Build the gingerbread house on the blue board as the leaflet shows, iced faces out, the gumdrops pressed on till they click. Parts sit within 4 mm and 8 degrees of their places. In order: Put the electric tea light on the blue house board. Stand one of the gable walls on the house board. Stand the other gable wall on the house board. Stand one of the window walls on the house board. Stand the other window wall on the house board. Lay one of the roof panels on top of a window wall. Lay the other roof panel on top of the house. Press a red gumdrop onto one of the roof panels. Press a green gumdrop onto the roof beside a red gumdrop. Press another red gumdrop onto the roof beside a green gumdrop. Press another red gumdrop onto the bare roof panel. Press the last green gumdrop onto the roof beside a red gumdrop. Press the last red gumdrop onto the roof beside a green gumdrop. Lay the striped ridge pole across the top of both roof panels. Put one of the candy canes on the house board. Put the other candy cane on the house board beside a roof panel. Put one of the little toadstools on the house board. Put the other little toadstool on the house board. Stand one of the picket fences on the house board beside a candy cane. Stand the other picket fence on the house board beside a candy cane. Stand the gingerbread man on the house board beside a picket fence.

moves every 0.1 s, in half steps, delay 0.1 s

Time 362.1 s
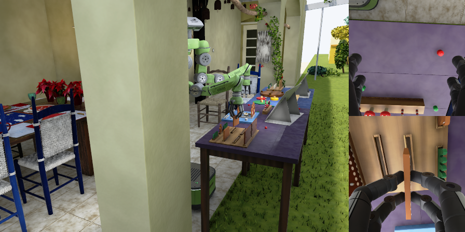C516 R608630705500600492420505559002t518492646i518510646m482510646r482492646e540586741 L667626871500600500546500589126t518574647i518426647m482426647r482574647e595583850

R574450584474544485500
R566454587478540478500
R558454591483536468500
R548460597489532460500
R542464603493526454500
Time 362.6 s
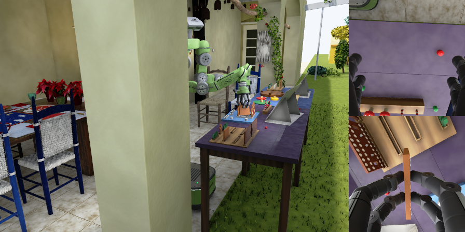C516 R627617726507595470450530581002t518492646i518510646m482510646r482492646e550585750 L667626871500600500546500589126t518574647i518426647m482426647r482574647e595583850

R536468607497522450500
R532472611499518444500
R528476611503514442500
R526478613507512442500
R524480613513512446500
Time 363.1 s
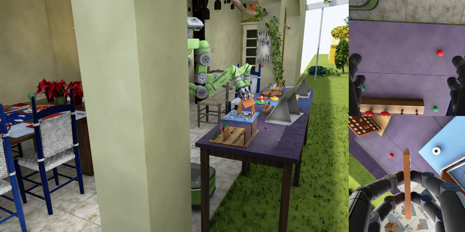C516 R638609754542583462484547587002t518492646i518510646m482510646r482492646e546596761 L667626871500600500546500589126t518574647i518426647m482426647r482574647e595583850

R526484613519514452500
R528488609531520467500
R532494605544528489500
R530500589552534513500
R527506561553536535500
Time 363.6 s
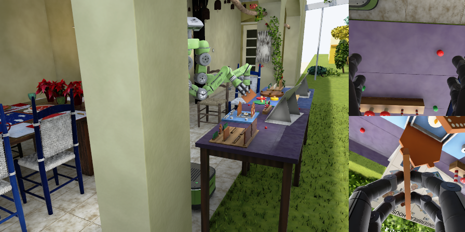C516 R645605783561573469514529595002t518492646i518510646m482510646r482492646e548599771 L667626871500600500546500589126t518574647i518426647m482426647r482574647e595583850

R521514536551536551500
R519518526547536557500
R514526520539532551500
R508534512527524539500
R502532506516514522500
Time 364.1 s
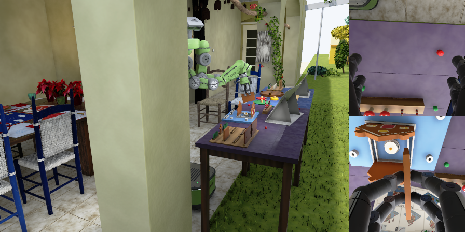C516 R651611796520597490540501591002t518492646i518510646m482510646r482492646e572580776 L667626871500600500546500589126t518574647i518426647m482426647r482574647e595583850

R498514500508506510500
R496502498
hold
hold
hold
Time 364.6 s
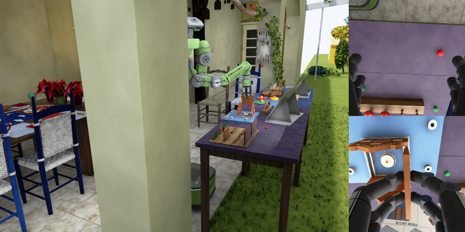C516 R651615797509600496546500589002t518492646i518510646m482510646r482492646e577578775 L667626871500600500546500589126t518574647i518426647m482426647r482574647e595583850

hold
R498498496r499521489
hold
hold
hold
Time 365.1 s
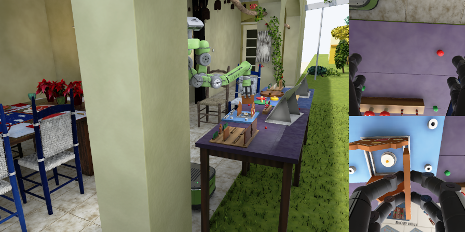C516 R651615796509600496546500589002t518492646i518510646m482510646r482492646e577578775 L667626871500600500546500589126t518574647i518426647m482426647r482574647e595583850

R496506500498500498500
R496516500
R492520500
R492520500
R494524500502500502500
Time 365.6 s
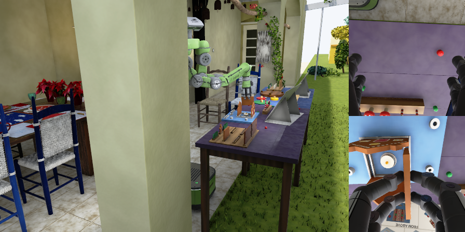C516 R651618797509599495546500589002t518492646i518510646m482510646r482492646e576580775 L667626871500600500546500589126t518574647i518426647m482426647r482574647e595583850

R500532498504500506500
R506544494506500512500
R508552492508500514500
R506552494
R500546496504500502500
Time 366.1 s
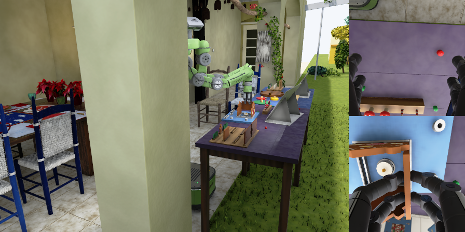C516 R652629796501600499546501589002t518492646i518510646m482510646r482492646e578581774 L667626871500600500546500589126t518574647i518426647m482426647r482574647e595583850

R496526500
R496506500
hold
Ri499480490m499477488r499521489
R498498498500500500500
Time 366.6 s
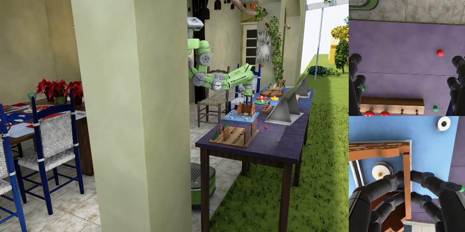C516 R652634796500600500546500589002t518492646i518510646m482510646r482492646e579583773 L667626871500600500546500589126t518574647i518426647m482426647r482574647e595583850

hold
R496498500
R496498500
hold
R498500500
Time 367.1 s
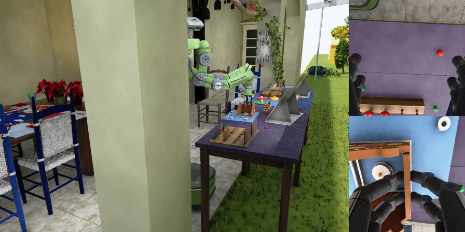C516 R652635796500600500546500589002t518492646i518510646m482510646r482492646e579583773 L667626871500600500546500589126t518574647i518426647m482426647r482574647e595583850

R498502500
R496506500
R496510498
R496512498
R498510498
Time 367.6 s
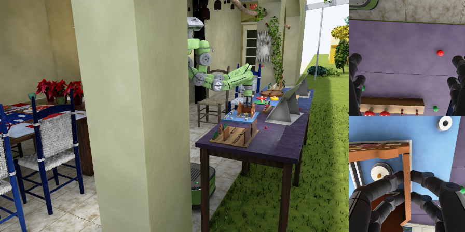C516 R652637796500600500546500589002t518492646i518510646m482510646r482492646e579584773 L667626871500600500546500589126t518574647i518426647m482426647r482574647e595583850

R496508500
R496508500500500500500
R496506500
R498502498
hold
hold
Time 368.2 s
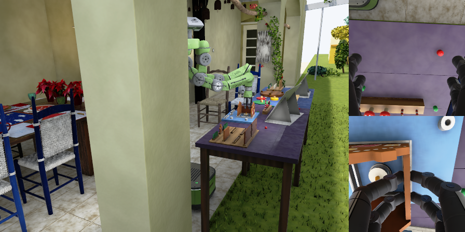C516 R652639796500600500546500589002t518492646i518510646m482510646r482492646e578584773 L667626871500600500546500589126t518574647i518426647m482426647r482574647e595583850

Rt500509496i499487495m499486494r499513495
Rt500501499i500498499m500497499r500502499
R498498500t500499500i500501500m500501500r500499500
R496496498t500499500i500501500m500501500r500499500
R496480498t500498500i500502500m500502500r500499500
R494462494500502500500t500498500i500502500m500502500r500498500
R483450470500510500500t500492500i500508500m500508500r500491500
R465454441500520500500t500490500i500509500m500509500r500489500
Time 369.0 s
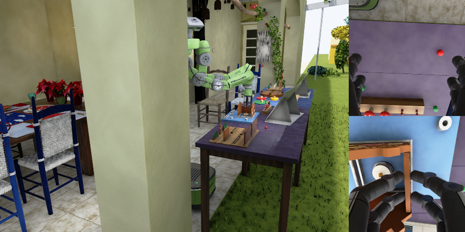C516 R652634795500600500547500588009t518488646i518513646m482513647r482489647e578584773 L667626871500600500546500589126t518574647i518426647m482426647r482574647e595583850

R452462417500528500500
R446468405500534502500
R444474399500536502500
R446476399500536502500
R444482399498534502500
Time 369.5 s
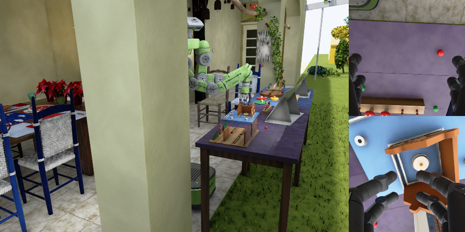C516 R640625773501600501569499573027t518479646i518522646m482522647r482478647e569589762 L667626871500600500546500589126t518574647i518426647m482426647r482574647e595583850

R444486399498534504500
R442492397498536504500
R442496397500536502500
R442502397500536502500
R444506397498536502500
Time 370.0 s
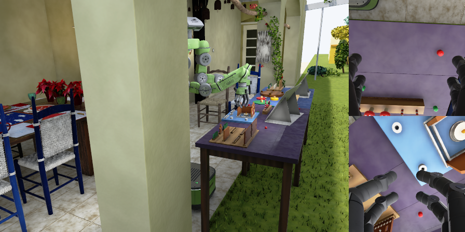C516 R626622747501600501588499548027t518479646i518522646m482522647r482478647e555588751 L667626871500600500546500589126t518574647i518426647m482426647r482574647e595583850

R444512397498536502500
R442514397498534502500
R442514397500534502500
R444512397500536502500
R444512397498536502500
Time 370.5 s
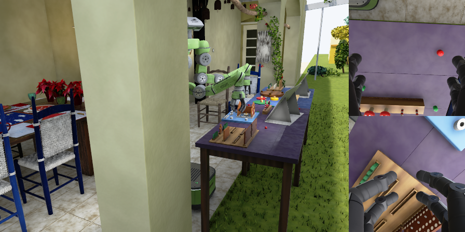C516 R612625721501600501598499519027t518479646i518522646m482522647r482478647e545591744 L667626871500600500546500589126t518574647i518426647m482426647r482574647e595583850

R442512399498534502500
R442510399498534500500
R442506399498534500500
R444502399498534500500
R444502399500534502500
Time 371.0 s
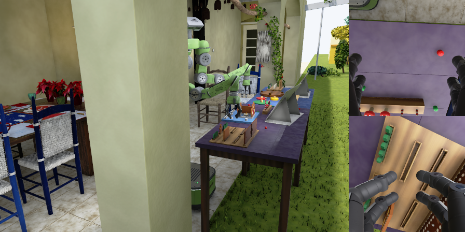C516 R599628694501600500599500488027t518479646i518522646m482522647r482478647e540593736 L667626871500600500546500589126t518574647i518426647m482426647r482574647e595583850

R444498399500534502500
R444498399498534500500
R446500403498534500500
R450508411498532500500
R463522437498522500500
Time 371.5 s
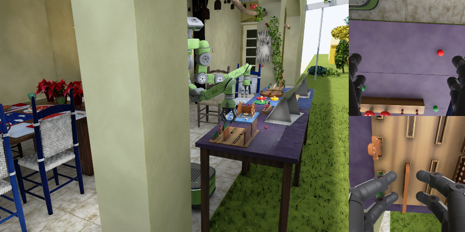C516 R585628669500600501591500459027t518479646i518522646m482522647r482478647e539593725 L667626871500600500546500589126t518574647i518426647m482426647r482574647e595583850

R481534468498510500500
R492526490
hold
R500498502498500500500
hold
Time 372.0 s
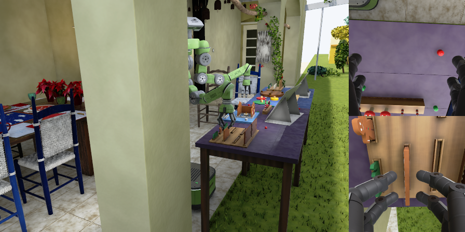C516 R581634662500600501588500452027t518479646i518522646m482522647r482478647e539597720 L667626870500600500546500589126t518574647i518426647m482426647r482574647e595583850

R498502502t500502501i500498501m500497500r500503500
R498516502t500504501i500496501m500495500r500505500
R498528502498502500500m500495500r500505500e496514508
R500534500t500506500i500494500m500495500r500505500
R500530500t500506500i500494500m500495500r500505500
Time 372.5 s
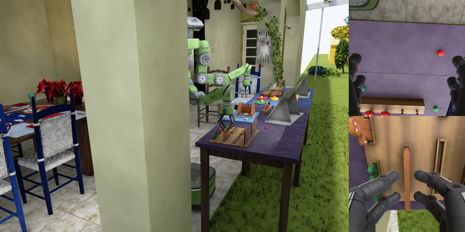C516 R582637662500600500587500451020t518482647i518518647m482518647r482482647e538599721 L667626870500600500546500589126t518574647i518426647m482426647r482574647e595583850

R498518500t500506500i500494500m500495500r500505500
Rt500506500i500494500m500495500r500506500
R498500502t500506500i500493500m500495500r500506500
Rt500506500i500493500m500495500r500506500
Rt500501499i500498499m500499500r500506500
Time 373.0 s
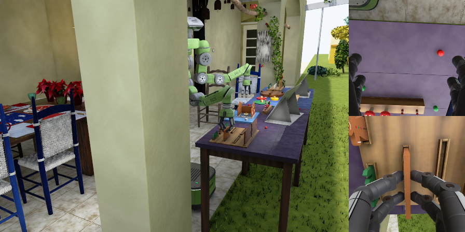C516 R582641662500600499587500451005t518490648i518511648m482512647r482489647e538601722 L667626871500600500546500589126t518574647i518426647m482426647r482574647e595583850

Rt500507496i500489495m500491496r500509496
Rt500513493i500481490m500483491r500517491
Rt500518491i500474486m500476487r500522487
hold
hold
Rt500516492
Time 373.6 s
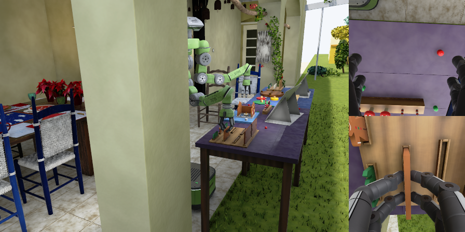C516 R582641662500600499587500451002t518492646i518510647m482510646r482492646e538601722 L667626871500600500546500589126t518574647i518426647m482426647r482574647e595583850

hold
R498498502
hold
R498498502
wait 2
R498480502
R500462506500498500500
R511454528500488498500
R525458555500476498500
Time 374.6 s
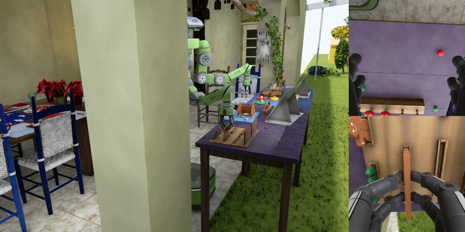C516 R582637663500600499588499452002t518492646i518510647m482510646r482492646e538599722 L667626870500600500546500589126t518574647i518426647m482426647r482574647e595583850

R538464579498466498500
R546472593498460500500
R550476599500456500500
R550476599500456498500
R550476599500456498500
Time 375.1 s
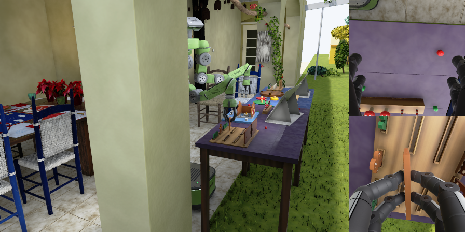C516 R592629682502600498598498480002t518492646i518510647m482510646r482492646e538595732 L667626871500600500546500589126t518574647i518426647m482426647r482574647e595583850

R550476599500456498500
R548474597498456498500
R548474597498456498500
R550472597498456498500
R550472597500456498500
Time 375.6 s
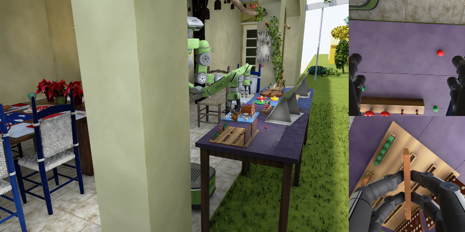C516 R605622708504600496598497519002t518492646i518510647m482510646r482492646e539592741 L667626871500600500546500589126t518574647i518426647m482426647r482574647e595583850

R548472597498456498500
R548472597498456498500
R548472597498456498500
R548470597498456498500
R548472597498458498500
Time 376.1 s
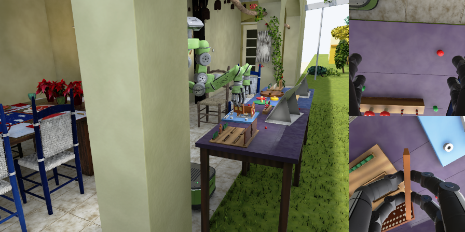C516 R618615733506600496583497555002t518492646i518510647m482510646r482492646e545586748 L667626871500600500546500589126t518574647i518426647m482426647r482574647e595583850

R548472597498458498500
R548474597498458498500
R548478597496460498500
R546492595498466498500
R542506587498474498500
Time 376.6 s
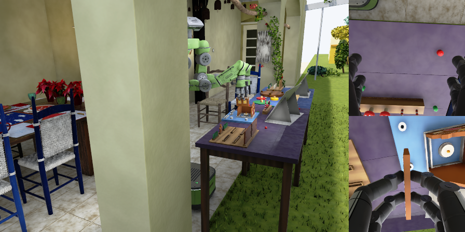C516 R631609759508600495557499582002t518492646i518510647m482510646r482492646e556580756 L667626871500600500546500589126t518574647i518426647m482426647r482574647e595583850

R529524559500484498500
R513536528
R502528506
hold
hold
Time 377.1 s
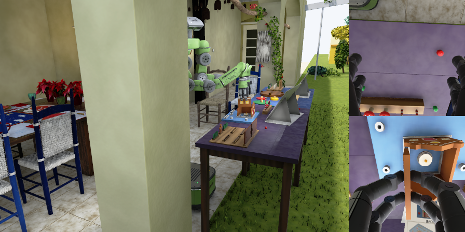C516 R638615772509599495546500589002t518492646i518510647m482510646r482492646e562584762 L667626871500600500546500589126t518574647i518426647m482426647r482574647e595583850

hold
hold
hold
hold
hold
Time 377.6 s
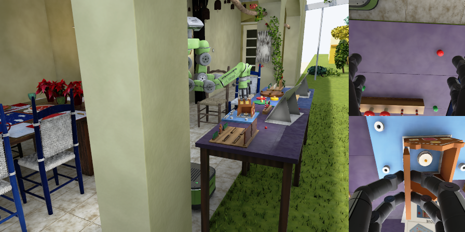C516 R638615772510599496546500589002t518492646i518510647m482510646r482492646e562584762 L667626871500600500546500589126t518574647i518426647m482426647r482574647e595583850

hold
R498508496
R498516496502498500500
R496520498
R494518500
R494524500502500502500
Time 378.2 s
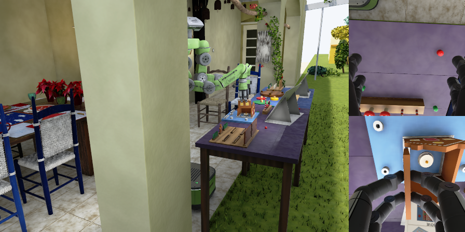C516 R638618772510599496546499589002t518492646i518510647m482510646r482492646e562586761 L667626871500600500546500589126t518574647i518426647m482426647r482574647e595583850

R498532500504500504500
R506544496506500510500
R510552494508500514500
R506554494506500510500
R500548496
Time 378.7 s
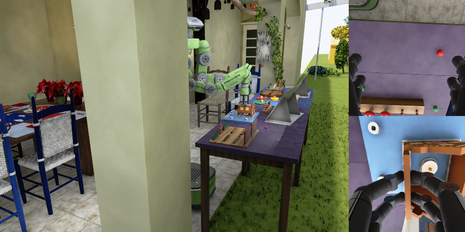C516 R639629771501600501546499589002t518492646i518510647m482510646r482492646e565589760 L667626871500600500546500589126t518574647i518426647m482426647r482574647e595583850

R496528498
R496508500
R496498500500500500500
R498498500
hold
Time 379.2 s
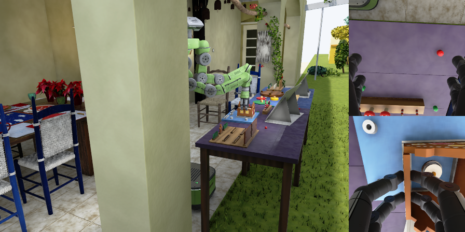C516 R639634771500600501546499589002t518492646i518510647m482510646r482492646e565592760 L667626871500600500546500589126t518574647i518426647m482426647r482574647e595583850

hold
hold
hold
hold
hold
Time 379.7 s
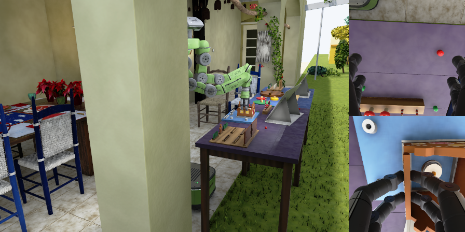C516 R639634771500600501546499589002t518492646i518510647m482510646r482492646e565592760 L667626871500600500546500589126t518574647i518426647m482426647r482574647e595583850

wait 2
R498500500
R496502500502502500500
R496506500
R498510498
R498510498500500500500
R498510500
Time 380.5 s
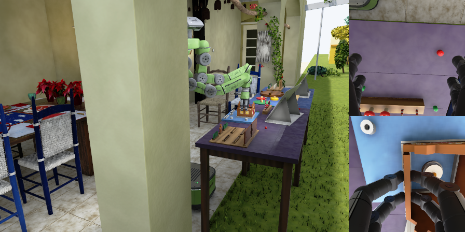C516 R639636771500600502546498589002t518492646i518510647m482510646r482492646e565593760 L667626871500600500546500589126t518574647i518426647m482426647r482574647e595583850

R496510500
R496510500
hold
hold
R498500498
